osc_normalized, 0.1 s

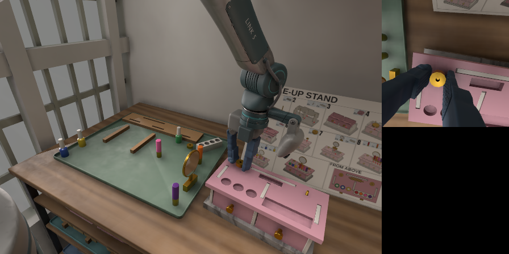R 592 -275 108, 0 0 -100, -16 -99 0, 24. Base. Camera 111 -376 483, 75 44 -49, 52 -85 4

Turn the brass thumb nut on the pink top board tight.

[0.000, 0.000, 0.000, 0.000, -0.002, -0.005, 0.23, 0.000, 0.000, 0.000]
